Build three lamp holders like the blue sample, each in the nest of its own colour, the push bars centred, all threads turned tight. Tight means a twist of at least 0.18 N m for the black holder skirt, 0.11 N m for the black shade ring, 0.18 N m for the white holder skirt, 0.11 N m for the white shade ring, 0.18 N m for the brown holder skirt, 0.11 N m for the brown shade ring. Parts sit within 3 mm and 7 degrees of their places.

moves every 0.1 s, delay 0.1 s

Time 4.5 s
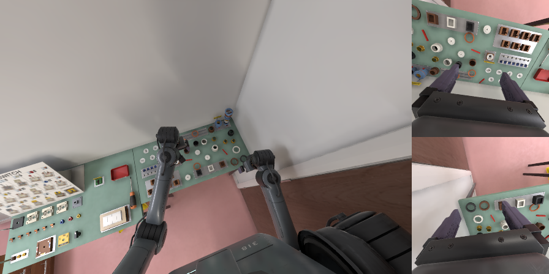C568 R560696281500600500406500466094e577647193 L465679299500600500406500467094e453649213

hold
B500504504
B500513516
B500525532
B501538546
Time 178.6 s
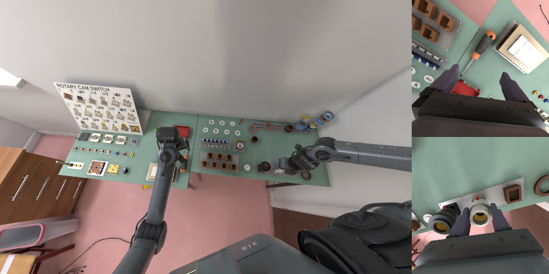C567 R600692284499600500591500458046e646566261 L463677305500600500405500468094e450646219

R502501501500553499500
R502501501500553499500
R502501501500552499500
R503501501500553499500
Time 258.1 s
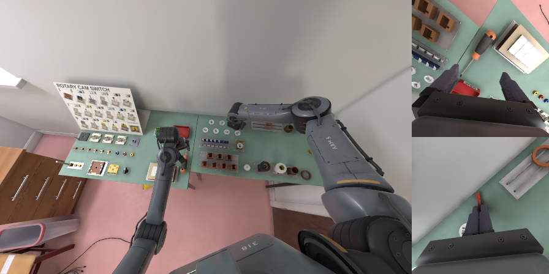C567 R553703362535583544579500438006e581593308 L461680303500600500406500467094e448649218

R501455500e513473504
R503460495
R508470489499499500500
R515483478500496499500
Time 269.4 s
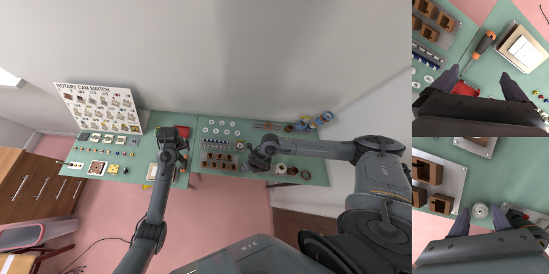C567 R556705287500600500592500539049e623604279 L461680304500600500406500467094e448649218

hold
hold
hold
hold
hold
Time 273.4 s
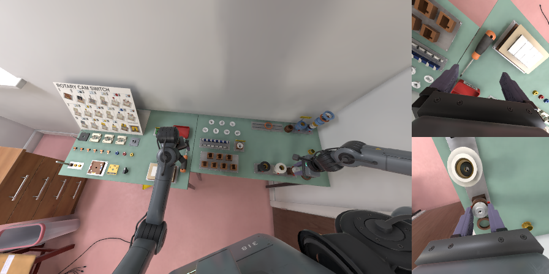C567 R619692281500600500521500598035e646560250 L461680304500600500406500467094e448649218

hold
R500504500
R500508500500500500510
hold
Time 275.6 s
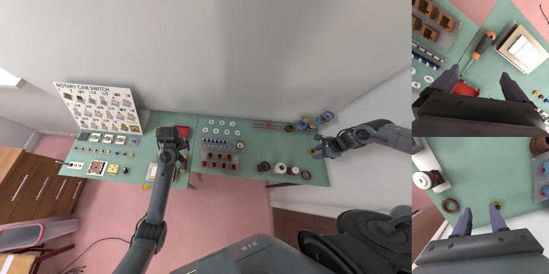C567 R651688306499600500531501595040e645565255 L461679304500600500406500467094e448649218

R520515515500501499500
R511524508500501499500
R504527503
R501524501
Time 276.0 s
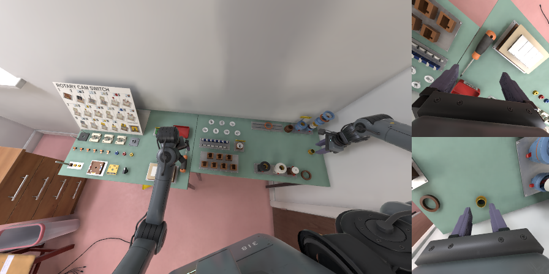C567 R661693311500600499533501594040e645571261 L463677305500600500405500468094e450646219

R500514500
hold
hold
hold
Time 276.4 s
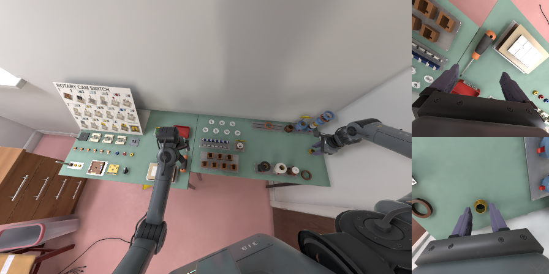C567 R659700311500600499533501595040e642577262 L461679304500600500406500467094e448649218

R500500500
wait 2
R500506500501501500500
R500512500
R499515500
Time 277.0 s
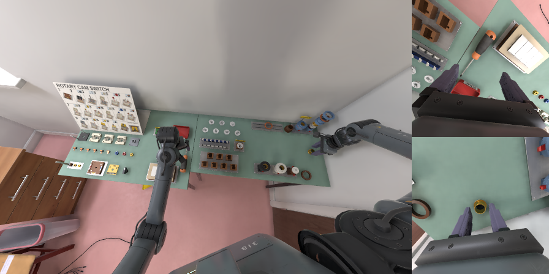C567 R661700311500600500534500594040e644575263 L463677305500600500405500468094e450646219

R500514500
R500509500
hold
hold
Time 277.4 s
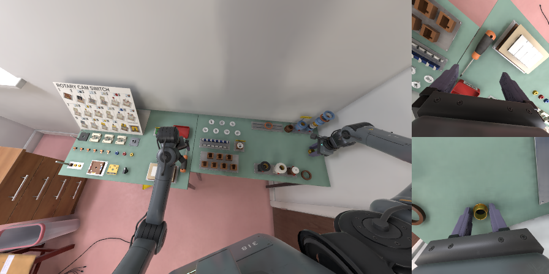C567 R659707311500600500534500594040e641581264 L461679304500600500406500467094e448649218

R500500500500500500482
hold
hold
hold
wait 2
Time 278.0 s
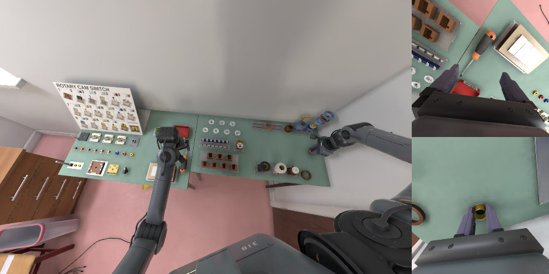C567 R659707311500600500534500594026e641581264 L461679304500600500406500467094e448649218

hold
R500500500500500500494
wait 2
R498491498
R494483495500499500500
R487482489500498500500
R478485483500498500500
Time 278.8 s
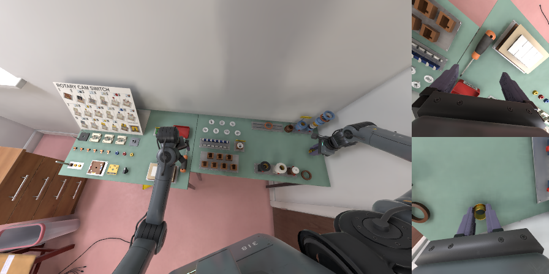C567 R657702310500600500533499595026e643575260 L461679304500600500406500467094e448649218

R469485477500498500500
R464483474500497501500
R462481472499496501500e506477480
R462481471499496500500e504480482
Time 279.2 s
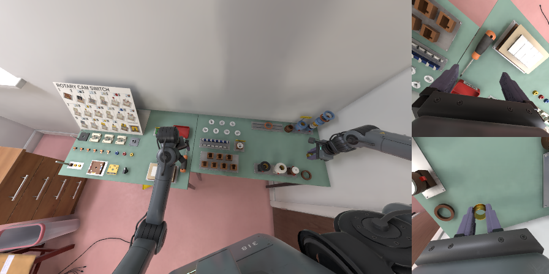C567 R643695299500600501529499596026e645564253 L461679304500600500406500467094e448649218

R461481471500496500500e503480483
R463482471500496501500e501482487
R466485475500497501500e500486490
R471491479499498500500
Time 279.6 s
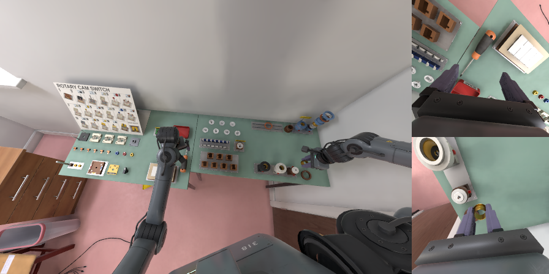C567 R626687287500600501523499597026e646556247 L461680304500600500406500467094e448649218

R480503485499498500500
R490513492
R496511497
hold
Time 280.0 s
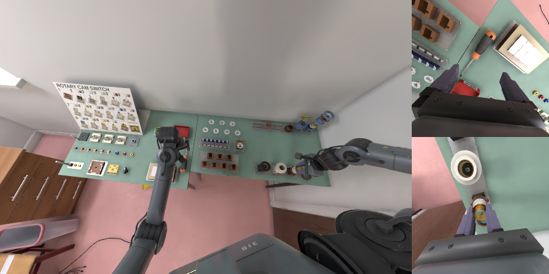C567 R619688281500600500521500598026e646557248 L461679304500600500406500467094e448649218

R500500500
hold
R500500500
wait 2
R501503500
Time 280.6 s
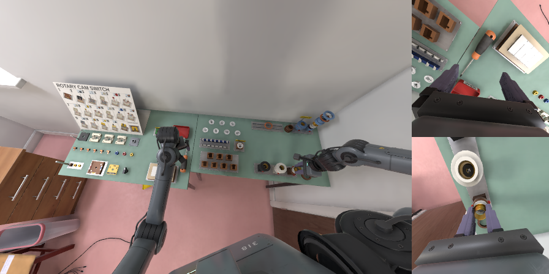C567 R619689281500600500521500598026e646558248 L461679304500600500406500467094e448649218

R501507500
R500508501
R499507501
R500505500
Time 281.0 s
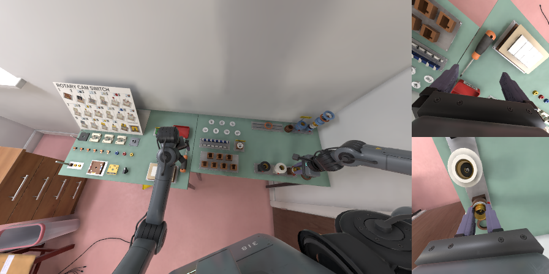C567 R619692282500600500521500598026e646560250 L461679304500600500406500467094e448649218

hold
hold
R500500499
hold
R500500500
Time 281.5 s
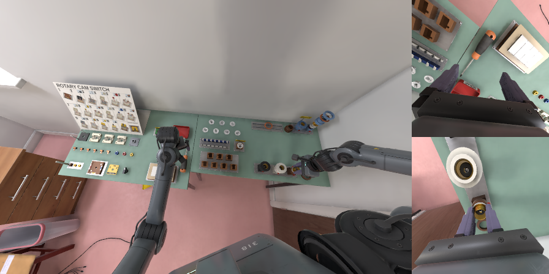C567 R621690282500600500521500598026e648557251 L463677305500600500405500468094e450646219

R500500501500500501510
hold
hold
hold
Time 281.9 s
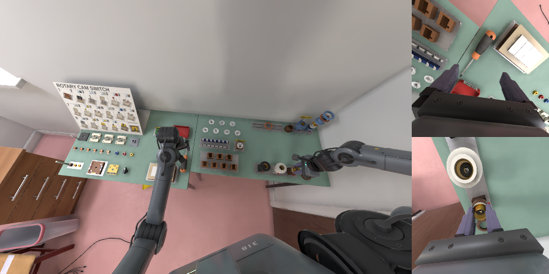C567 R621690282499600500521500598026e648557250 L463677305500600500405500468094e450646219

hold
hold
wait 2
R500489500500500500524
R500478502500502500500
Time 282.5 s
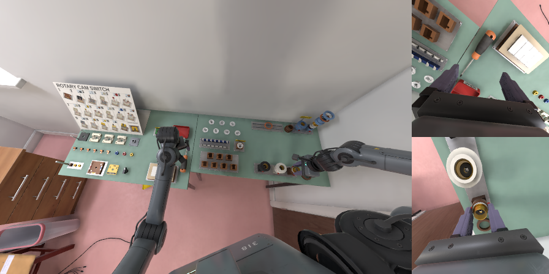C567 R619692281499600500521500598036e646559249 L461679304500600500406500467094e448649218

R502477510500511501500
R503484520501521502500
R504493532502533504500
R506501541503543505500
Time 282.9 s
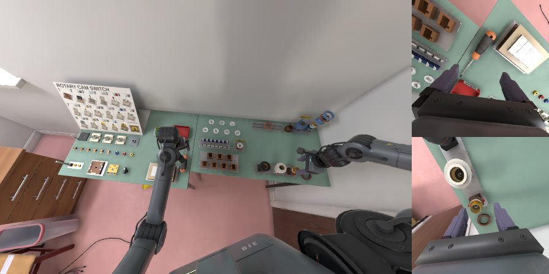C567 R620684288497600502543500590060e646556247 L461679304500600500406500467094e448649218

R506505548504549505500
R507506550505551504500
R508506550506552502500
R509506550506553501500
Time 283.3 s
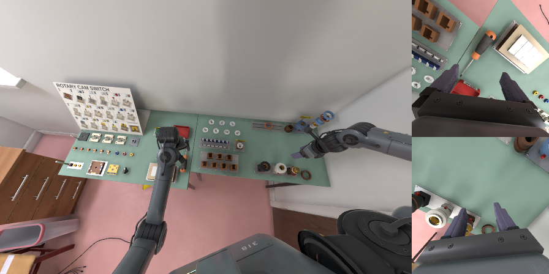C567 R626683309495599511593500537060e648561254 L463677305500600500405500468094e450646219

R510506549507552500500
R511505549507552499500
R511505548506552498500
R511505548506551497500e481530535
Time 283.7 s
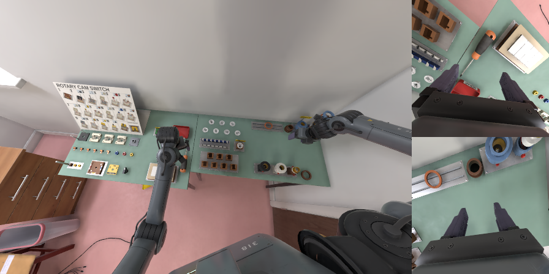C567 R628688331508598520591500459060e641576264 L461679303500600500406500467094e448649218

R510506542505547496500e476528537
R508506536503540495500
R506513523501528496500
R503516513501516498500
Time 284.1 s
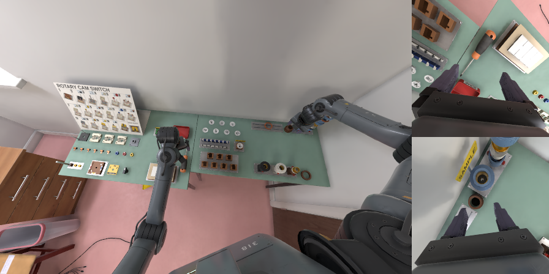C567 R634688347524596515551500414060e636582276 L463677305500600500405500468094e450646219

R503512504501507498500
hold
hold
hold
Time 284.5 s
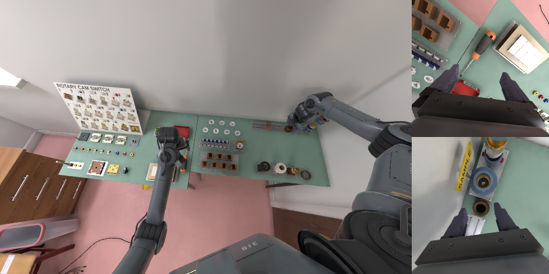C567 R632696350529595512538500408060e628590281 L461680304500600500406500467094e448649218

hold
R500506500
R500512500499500500500
R500516500
